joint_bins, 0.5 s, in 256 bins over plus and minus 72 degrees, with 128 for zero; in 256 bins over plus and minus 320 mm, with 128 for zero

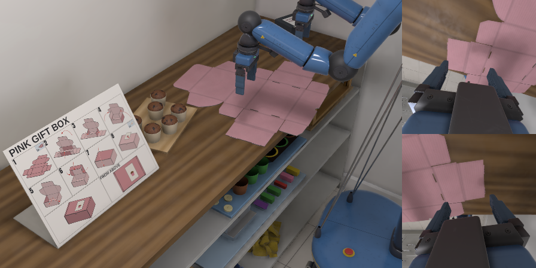R joints -3 8 107 0 -114 3, 471 -197 149, 0 0 -100, 0 -100 0, 94. L joints 5 18 95 0 -114 -5, 535 251 168, 0 0 -100, 0 -100 0, 94. Torso joints 806. Base. Camera -1 1734 1105, 35 -73 -59, -90 -43 0

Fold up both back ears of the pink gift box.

129 128 127 129 128 127 255 127 128 128 127 128 129 255 128 128 124 130
